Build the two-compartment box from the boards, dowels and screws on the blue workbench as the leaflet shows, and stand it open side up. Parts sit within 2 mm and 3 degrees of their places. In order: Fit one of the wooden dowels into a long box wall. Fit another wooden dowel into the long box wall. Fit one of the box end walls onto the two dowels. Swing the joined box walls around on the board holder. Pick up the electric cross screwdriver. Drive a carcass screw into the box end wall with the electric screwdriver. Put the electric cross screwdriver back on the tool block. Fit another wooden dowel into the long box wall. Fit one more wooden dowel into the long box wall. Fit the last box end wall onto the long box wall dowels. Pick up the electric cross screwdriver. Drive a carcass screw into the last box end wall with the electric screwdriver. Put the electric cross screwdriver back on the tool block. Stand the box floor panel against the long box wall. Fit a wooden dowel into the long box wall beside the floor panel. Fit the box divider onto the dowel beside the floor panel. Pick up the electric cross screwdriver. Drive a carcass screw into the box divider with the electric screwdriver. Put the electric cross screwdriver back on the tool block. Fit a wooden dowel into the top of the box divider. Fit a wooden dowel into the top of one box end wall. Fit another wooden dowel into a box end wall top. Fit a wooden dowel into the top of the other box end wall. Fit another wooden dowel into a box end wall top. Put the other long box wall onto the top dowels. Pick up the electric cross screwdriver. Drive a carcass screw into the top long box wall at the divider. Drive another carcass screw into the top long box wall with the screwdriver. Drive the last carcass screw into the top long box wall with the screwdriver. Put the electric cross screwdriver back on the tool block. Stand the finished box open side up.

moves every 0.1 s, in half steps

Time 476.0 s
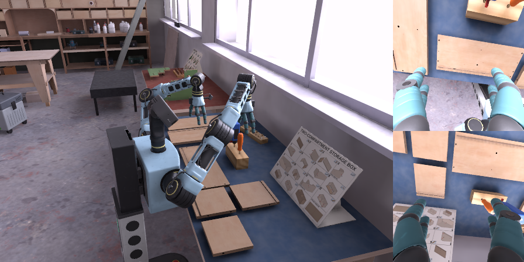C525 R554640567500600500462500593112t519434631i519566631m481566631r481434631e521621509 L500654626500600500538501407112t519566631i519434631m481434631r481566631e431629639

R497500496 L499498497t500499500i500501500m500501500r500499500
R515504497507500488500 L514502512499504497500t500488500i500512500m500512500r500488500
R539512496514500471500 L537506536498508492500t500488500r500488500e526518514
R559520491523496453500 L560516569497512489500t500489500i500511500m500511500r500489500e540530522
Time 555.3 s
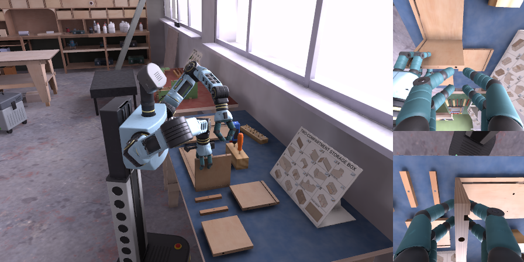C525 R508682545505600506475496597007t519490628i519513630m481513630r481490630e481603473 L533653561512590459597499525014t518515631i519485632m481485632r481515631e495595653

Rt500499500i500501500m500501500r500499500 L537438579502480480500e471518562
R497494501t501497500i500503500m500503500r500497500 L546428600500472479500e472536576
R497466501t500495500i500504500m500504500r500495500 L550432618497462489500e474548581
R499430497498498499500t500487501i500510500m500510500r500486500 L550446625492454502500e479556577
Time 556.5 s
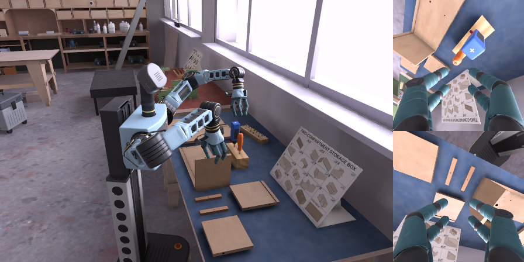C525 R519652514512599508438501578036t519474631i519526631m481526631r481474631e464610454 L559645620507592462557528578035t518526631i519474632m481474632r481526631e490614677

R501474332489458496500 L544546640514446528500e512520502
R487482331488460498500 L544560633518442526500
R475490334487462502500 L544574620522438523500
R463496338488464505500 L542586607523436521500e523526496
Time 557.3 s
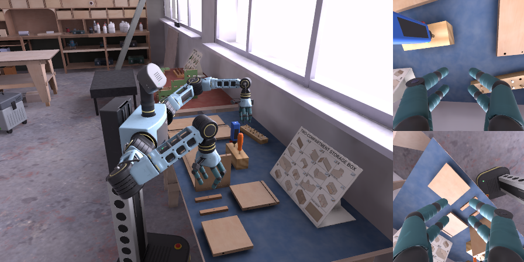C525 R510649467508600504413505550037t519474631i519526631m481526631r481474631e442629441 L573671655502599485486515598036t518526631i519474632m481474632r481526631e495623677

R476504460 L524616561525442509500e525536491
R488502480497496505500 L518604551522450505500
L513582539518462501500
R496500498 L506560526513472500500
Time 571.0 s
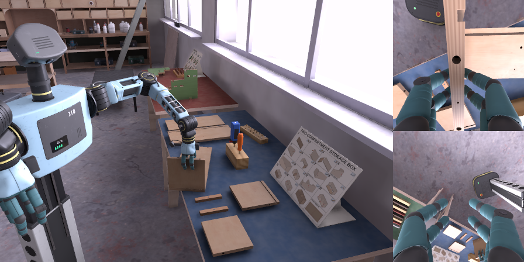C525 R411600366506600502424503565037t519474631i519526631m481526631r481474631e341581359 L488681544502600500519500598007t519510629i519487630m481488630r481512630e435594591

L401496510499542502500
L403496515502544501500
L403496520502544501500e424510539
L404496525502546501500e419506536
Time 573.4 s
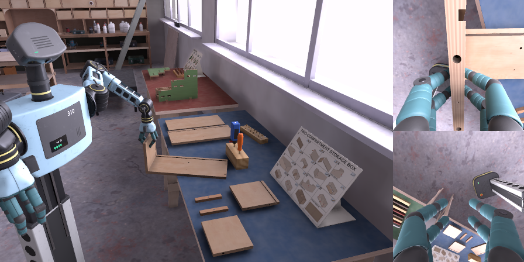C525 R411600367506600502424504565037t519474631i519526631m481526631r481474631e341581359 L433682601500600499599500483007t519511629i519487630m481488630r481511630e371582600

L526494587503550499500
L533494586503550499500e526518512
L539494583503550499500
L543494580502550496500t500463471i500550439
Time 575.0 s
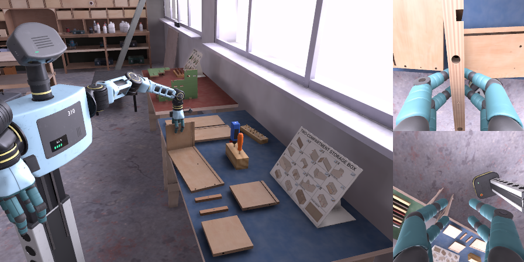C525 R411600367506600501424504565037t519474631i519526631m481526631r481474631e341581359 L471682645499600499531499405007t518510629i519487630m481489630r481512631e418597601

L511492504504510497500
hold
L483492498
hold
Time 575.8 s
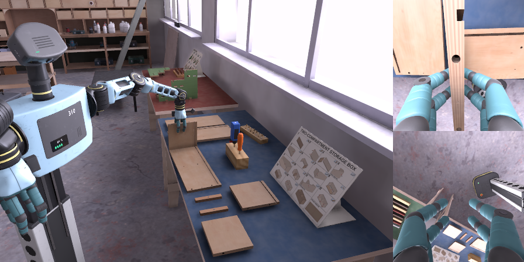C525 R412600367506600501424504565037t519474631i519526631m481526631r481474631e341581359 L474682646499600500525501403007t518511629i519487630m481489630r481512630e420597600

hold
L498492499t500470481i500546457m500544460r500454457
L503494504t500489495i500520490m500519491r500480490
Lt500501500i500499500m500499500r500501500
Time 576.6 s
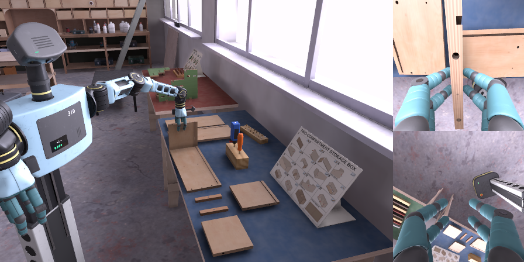C525 R412600367506600501424504565037t519474631i519526631m481526631r481474631e341581359 L475677646500600500524500403017t518515630i519482631m481484631r481517631e418596601

L466380470496516498500t500519501i500481500m500481500r500519500
L440394442494532499500t500518501i500479499
L418424412490546501500t500513500i500486500m500487500
L411462383486554504500i500495500r500506500
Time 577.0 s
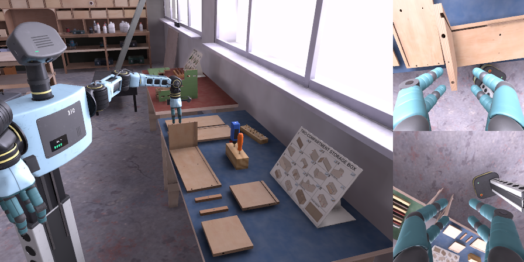C525 R411600367506600501424504565037t519474631i519526631m481526631r481474631e341581359 L467661639501600498510498400054t518534631i519464631m481467631r481533631e399593605

L421488366485558510500e401492498
L453506352489560517500i500501500
L488514343494560524500
L518518341501554523500
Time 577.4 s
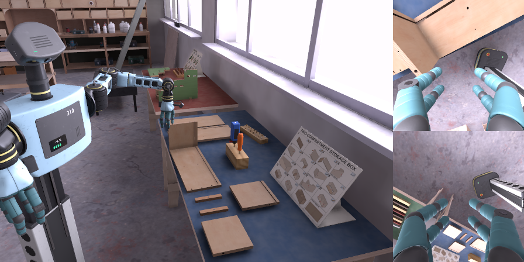C525 R411600367506600501424504565037t519474631i519526631m481526631r481474631e341581359 L458660616492600494477493403057t518536631i519463631m481465631r481536631e388591605

L533518338505546521500
L533512336506534510500e564506500
L522506334505528503500
L507496333501522494500
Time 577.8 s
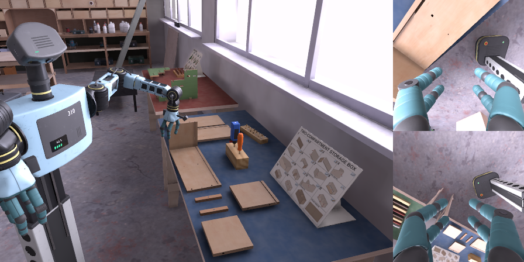C525 R412600367506600501424504565037t519474631i519526631m481526631r481474631e341581359 L463662590484599502456494410057t518536631i519463631m481464631r481536631e398591605

L495488333500518488500
L485482335495516484500
L480476336493516483500e533506498
L477472337489516483500e542512493
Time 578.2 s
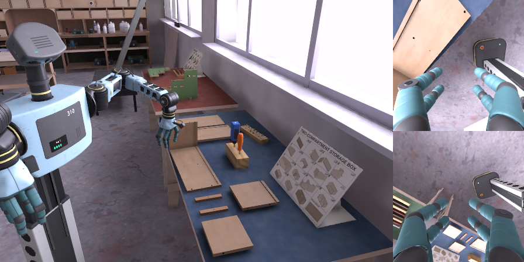C525 R411600367506600501424504565037t519474631i519526631m481526631r481474631e341581359 L462660564492600503447498415057t518536631i519464631m481464631r481536631e404591604

L478466340489516483500
L487464340490518485500
L498462342495518488500
L514464344497520494500
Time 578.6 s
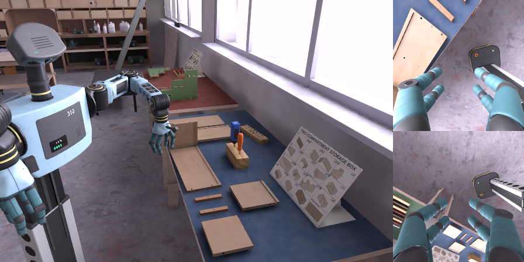C525 R411600367506600501424504565037t519474631i519526631m481526631r481474631e341581359 L460654538501600499439500421057t518536631i519464631m481464631r481536631e417593601

L529468347499518497500
L531474360500516500500e642502407
L526480377501514503500e618496405
L518486405501510503500
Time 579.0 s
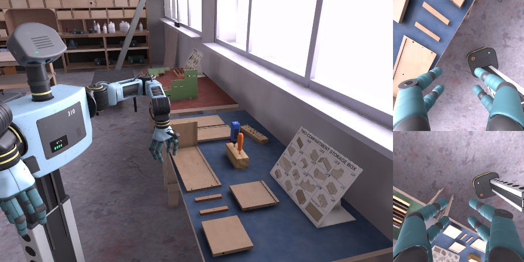C525 R412600366506600501424504565037t519474631i519526631m481526631r481474631e341581359 L465650514502600500432501427057t518536631i519464631m481464631r481536631e440594587

L510490432501508503500
L503494461
hold
hold
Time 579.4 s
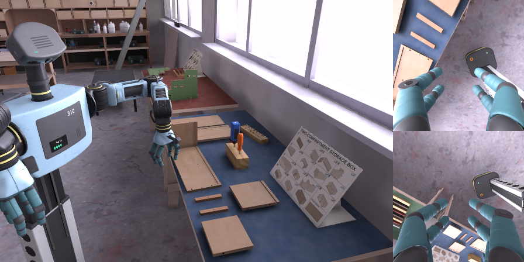C525 R411600366506600502424504565037t519474631i519526631m481526631r481474631e341581359 L467648505500600501429501429057t518536631i519464631m481464631r481536631e448593579

L500500500
hold
hold
B501502500
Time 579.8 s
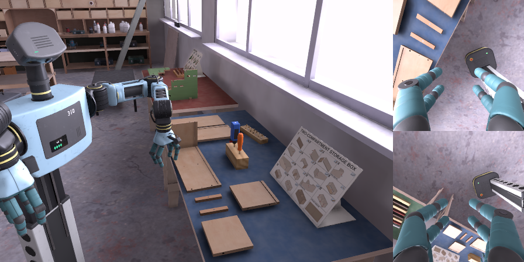C525 R411600366506600502424504565037t519474631i519526631m481526631r481474631e341581359 L467648505501600501429501429057t518536631i519464631m481464631r481536631e448593579

B504506502
B508513504
B512521505
B515528507
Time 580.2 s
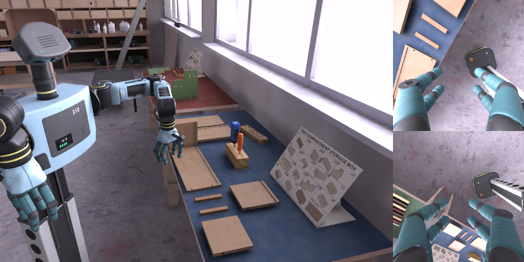C525 R418600371506600502424504564037t519474631i519526631m481526631r481474631e347581363 L472648510501600501430501429057t518536631i519464631m481464631r481536631e451593584

B519535509
B523541511
B526547512
B528551513
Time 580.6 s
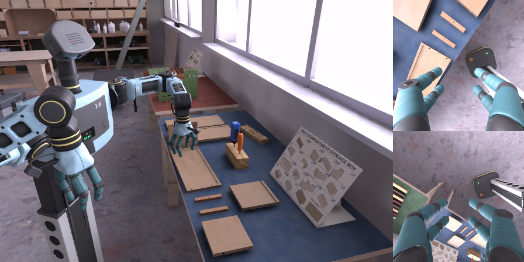C525 R437600387506600502421504562037t519474631i519526631m481526631r481474631e365581375 L487648528501600501433501426057t518536631i519464631m481464631r481536631e463593599

B531556514
B533559515
B534562516
B535564516
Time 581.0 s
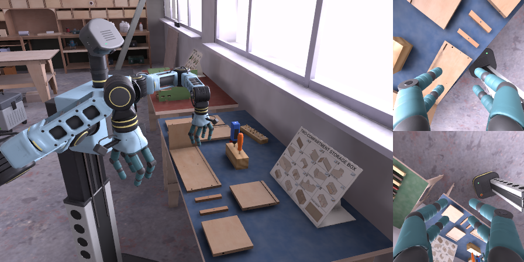C525 R460600406506600502419504559037t519474631i519526631m481526631r481474631e390581393 L504648549501600501435501424057t518536631i519464631m481464631r481536631e479593622

B536565516
B536565516
B535564516
B534562516
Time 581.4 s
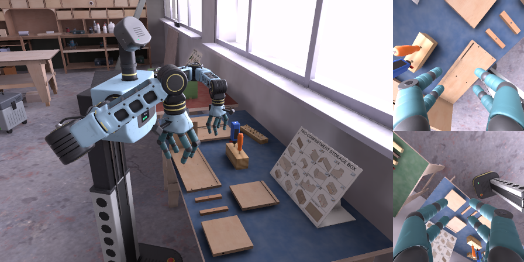C525 R490600435506600502416504554037t519474631i519526631m481526631r481474631e418581415 L527648580500600501439501420057t518536631i519464631m481464631r481536631e495593648

B533560516
B531557515
B529552513
B526547512
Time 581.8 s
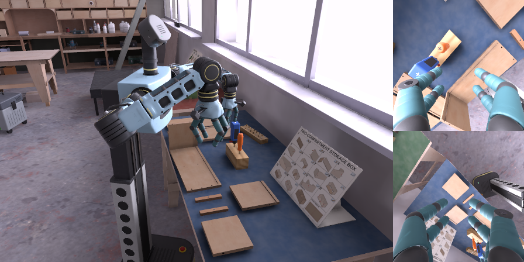C525 R512600458506600502414504551037t519474631i519526631m481526631r481474631e441581436 L543649604500600500443501418057t518536631i519464631m481464631r481536631e509593671

B524542511
B520536509
B517530507
B513523506
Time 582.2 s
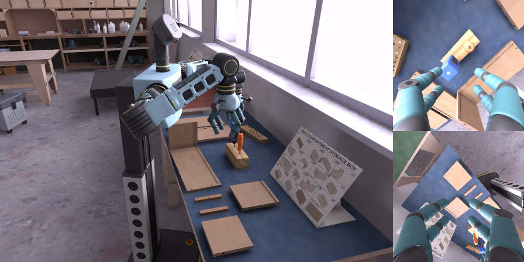C525 R524600472505600502413504549037t519474631i519526631m481526631r481474631e456581450 L551649619500600500445501417057t518536631i519464631m481464631r481536631e517593687

B509515504
B504508502
hold
hold
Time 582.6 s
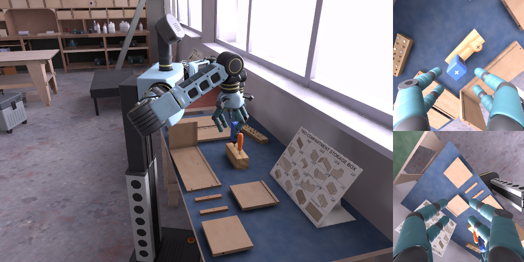C525 R528600476506600503412504548037t519474631i519526631m481526631r481474631e460581454 L554648623500600501445501416057t518536631i519464631m481464631r481536631e520593692

hold
hold
hold
hold
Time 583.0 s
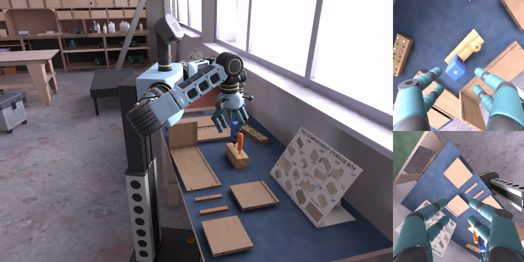C525 R528600475506600503412504548037t519474631i519526631m481526631r481474631e460581454 L554648623500600501445501416057t518536631i519464631m481464631r481536631e520593691

hold
hold
L496498500
hold
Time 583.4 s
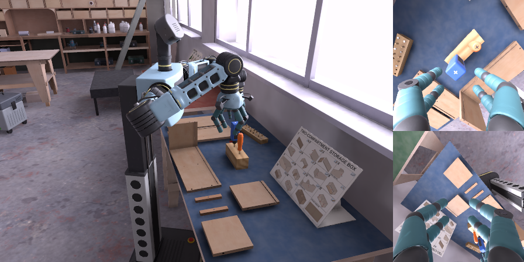C525 R527600475506600503412504548037t519474631i519526631m481526631r481474631e460581454 L553648623501600501445501416057t518536631i519464631m481464631r481536631e520593691

hold
L498502504
L498512508
L498524512
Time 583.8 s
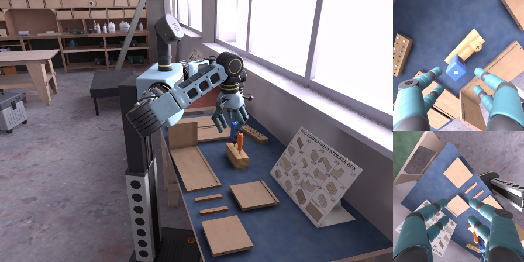C525 R528600475506600503412504548037t519474631i519526631m481526631r481474631e460581454 L554649623500600501445501416057t518536631i519464631m481464631r481536631e519594692

L497528514499498502500
L500524513
L500516509
hold
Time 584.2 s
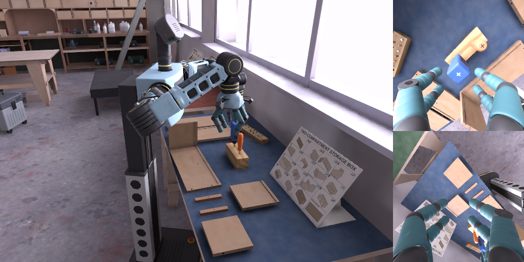C525 R528600475506600503412504548037t519474631i519526631m481526631r481474631e460581454 L554653625500600500446500416057t518536631i519464631m481464631r481536631e518595692

hold
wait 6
L498502504
hold
hold
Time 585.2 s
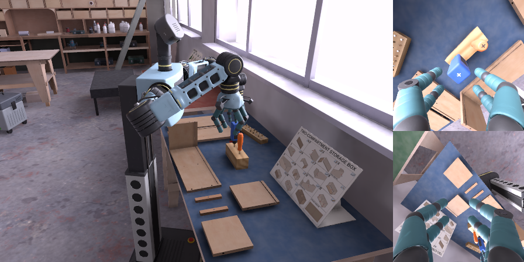C525 R528600475506600503412504548037t519474631i519526631m481526631r481474631e460581454 L554654625500600500446500416057t518536631i519464631m481464631r481536631e518595693

hold
L497500501
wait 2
L498522499498500499500
L496544498
L496562498
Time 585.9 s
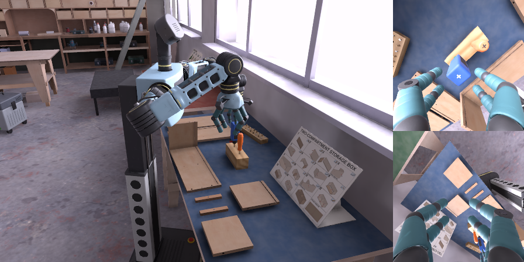C525 R528600475506600503412504548037t519474631i519526631m481526631r481474631e460581454 L554657625500600500446500416057t518536631i519464631m481464631r481536631e518596693

L497566501
L497568501
L497568501
L497568501
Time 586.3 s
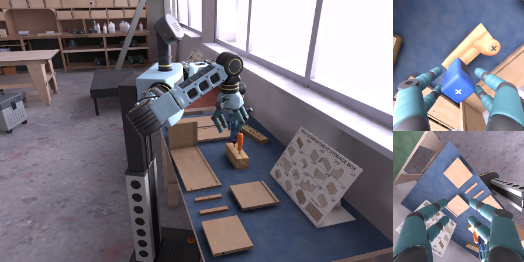C525 R528600475506600503412504548037t519474631i519526631m481526631r481474631e460581454 L554668624500600500446500416057t518536631i519464631m481464631r481536631e519600692

L496566503
L497556501
L498546504
L498528504
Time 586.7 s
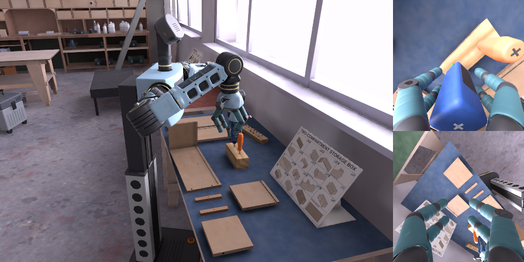C525 R528600475506600503412504548037t519474631i519526631m481526631r481474631e460581454 L554678625499600500446500416057t518536631i519464631m481464631r481536631e519603691

L497514501
L497504501
L497500501501500498500
hold
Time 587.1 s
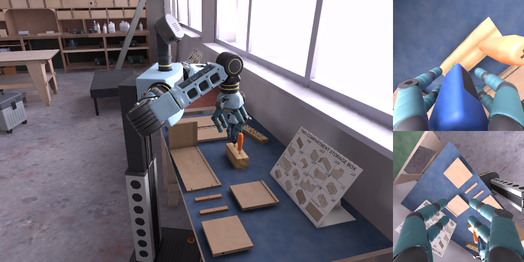C525 R528600475506600503412504548037t519474631i519526631m481526631r481474631e460581454 L554680625500600500446500416057t518536631i519464631m481464631r481536631e519604690

hold
hold
Lt500495500i500505500m500505500r500495500
hold
Lt500495500i500505500m500505500r500495500
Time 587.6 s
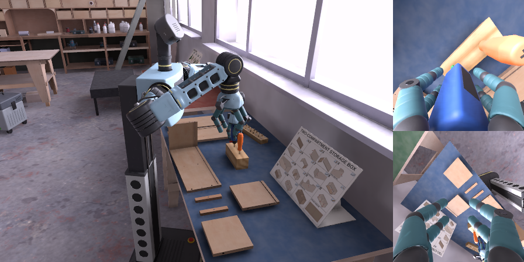C525 R528600475506600503412504548037t519474631i519526631m481526631r481474631e460581454 L554680625500600500446500416052t518534631i519466631m481466631r481534631e519604690

Lt500495500i500505500m500505500r500495500
Lt500495500i500505500m500505500r500495500
Lt500495500i500505500m500505500r500495500
Lt500495500i500505500m500505500r500495500
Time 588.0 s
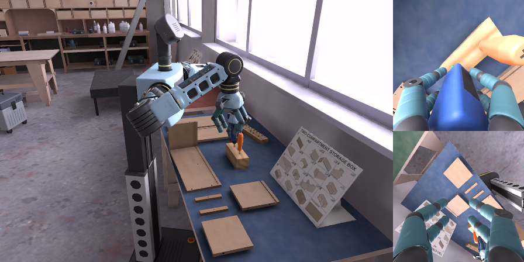C525 R528600475506600503412504548037t519474631i519526631m481526631r481474631e460581454 L554680625500600500446500416038t518526631i519472631m481473631r481527631e519604690

Lt500495500i500505500m500505500r500495500
Lt500495500i500505500m500505500r500494500
Lt500495500i500505500m500505500r500495500
Lt500495500i500505500m500505500r500494500
Lt500501500i500505500m500499500r500494500
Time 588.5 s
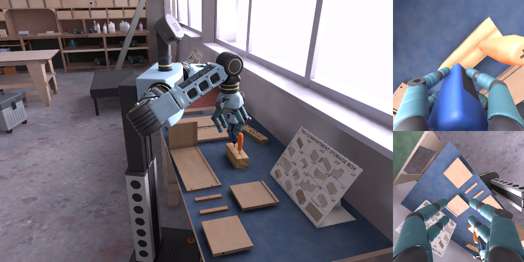C525 R528600475506600503412504548037t519474631i519526631m481526631r481474631e460581454 L554680625500600500446500416027t518521631i519478631m481478631r481521631e519604690

Lt500499500i500501500m500501500r500498500
Lt500481492i500528487m500529487r500473487
Lt500465479i500548465m500549464r500453464
Lt500458467i500554443m500554443r500447442
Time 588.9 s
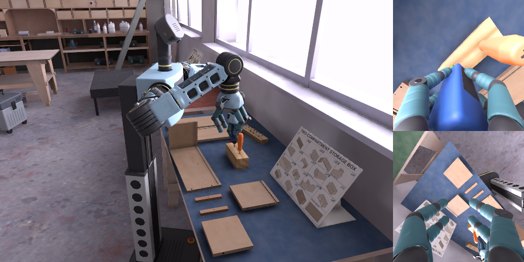C525 R528600475506600503412504548037t519474631i519526631m481526631r481474631e460581454 L554680625500600500446500416020t519517630i519481630m481482630r481517631e519604690

Lt500460470i500553445m500553445r500448444
Lr500449445
Lt498462472
hold
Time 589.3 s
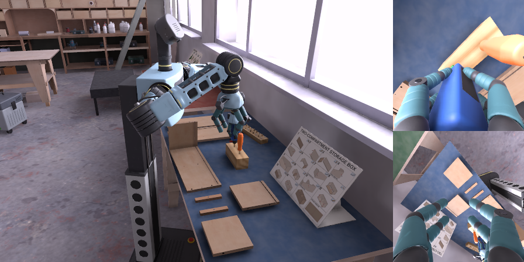C525 R528600476506600503412504548037t519474631i519526631m481526631r481474631e460581454 L554680625500600500446500416017t520515628i519482630m481483630r481516630e519604690

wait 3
L498496499
L498494499
hold
hold
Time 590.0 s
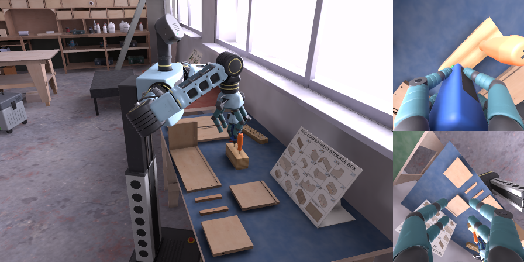C525 R528600476506600503412504548037t519474631i519526631m481526631r481474631e460581454 L554680625500600500446501416017t519515629i519482630m481482630r481516630e520604690

hold
L498470499
L498440499
L498416499
L497404501e495462509
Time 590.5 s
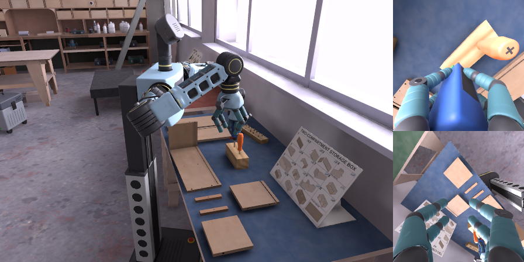C525 R528600476506600503412504548037t519474631i519526631m481526631r481474631e460581454 L554673625500600500446501416017t519515629i519482630m481482630r481516630e519601691

L497396501e496460507
L503392504497494501500e493466508
L523414521497478501500e491474509
L543448542499458502500
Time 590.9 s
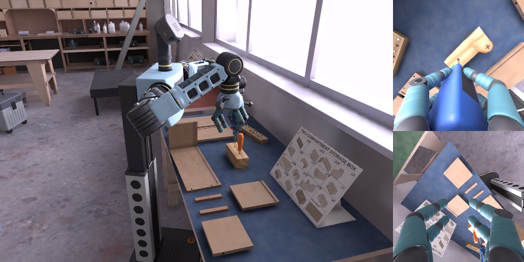C525 R528600475506600503412504548037t519474631i519526631m481526631r481474631e460581454 L554658625501600500447500415017t519515629i519482630m481482630r481516630e517596693

L565482560500442500500
L575502571500432500500
L580512575500428500500t499463473i500552444
L579516577500426500500
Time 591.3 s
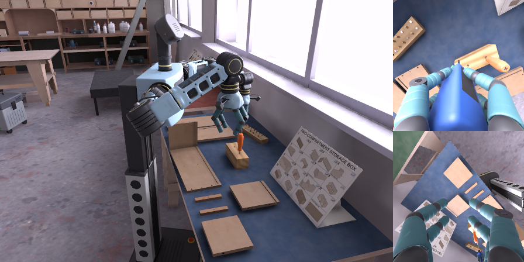C525 R528600476506600503412504548037t519474631i519526631m481526631r481474631e460581454 L566655635500600499482499402017t520515629i519482630m481482630r481516630e516595694

L579518577500426500500
L580520575501426498500
L581520576501426498500
L581520576503426499500
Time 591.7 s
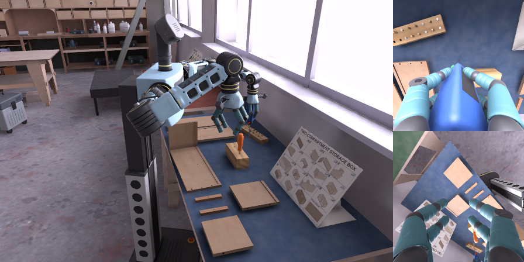C525 R528600476506600503412504548037t519474631i519526631m481526631r481474631e460581454 L580659648499600499523499403016t521514628i519482630m481484630r481516630e518596693

L581520576503426499500t496464474i501552445m501551446r501449445
L580518575501426498500
L579518573501426498500
L574516570501430498500
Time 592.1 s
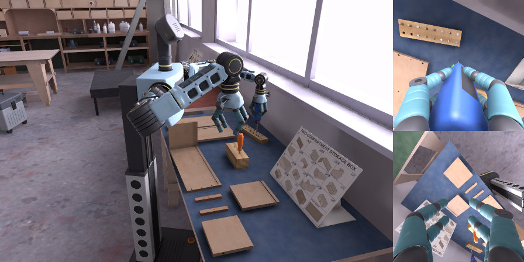C525 R528600476506600503412504548037t519474631i519526631m481526631r481474631e460581454 L594663660499600499561500421016t521514628i519482630m481484630r481516630e523598688

L561514559501440498500
L546510545501454498500
L529506527501472498500
hold
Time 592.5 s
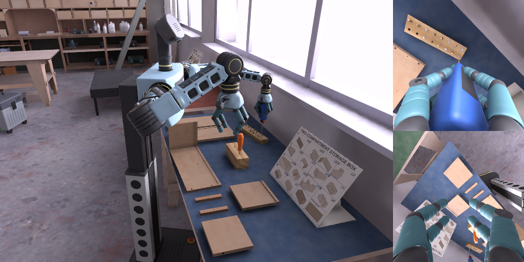C525 R528600476506600503412504548037t519474631i519526631m481526631r481474631e460581454 L603665668499600498581500442016t521514628i519482630m481484630r481516630e528600683

hold
hold
hold
L497496501501500498500t496464475i501552445m501550446r501449445
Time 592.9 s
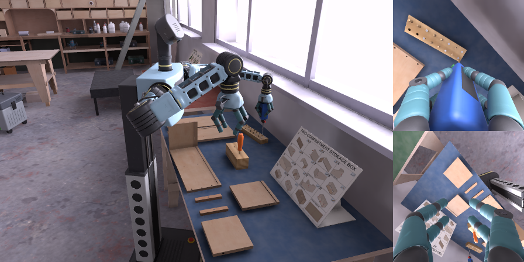C525 R528600476506600503412504548037t519474631i519526631m481526631r481474631e460581454 L603665669500600499582500443016t521514628i519482630m481484630r481516630e528600682

Li501552445m501550446r501449445
Li501552445m501550446r501449445
Li501552445m501550446r501449445
L496496498i501552445m501550446r501449445
Li501552445m501550446r501449445
Li501552444m501550445r501449444
Li501552444m502550445r501449444
Li502552444m502550445r502449444
Li502552444m502550445r502449444
Li502552444m502550445r502449444
Li502552444m502550445r502449444
Li502552444m502550445r502449444
Li502552444m502550445r502449444
Li502552444m502550445r502449444
Li502552444m502550445r502449444
L496504500502500501500i502552444m502550445r502449444
